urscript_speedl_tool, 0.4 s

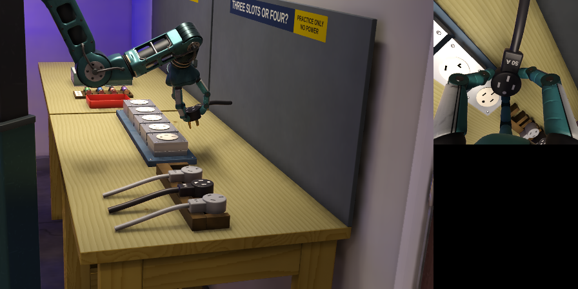R -54 443 1757, 25 96 11, 62 -7 -78, 46, tips 0 -31 152, 27 16 152, -28 16 152. Base. Camera 568, 1 29 96, 100 -5 0

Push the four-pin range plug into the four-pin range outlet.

speedl(in_tool([-0.077, -0.015, -0.054, 0.01, -0.24, 0.71]), a=5)
rq_move(202)
set_thumb([0.000, 0.000, 0.000])
set_index([0.000, 0.000, 0.000])
set_middle([0.000, 0.000, 0.000])
set_base([0.000, 0.000, 0.000])
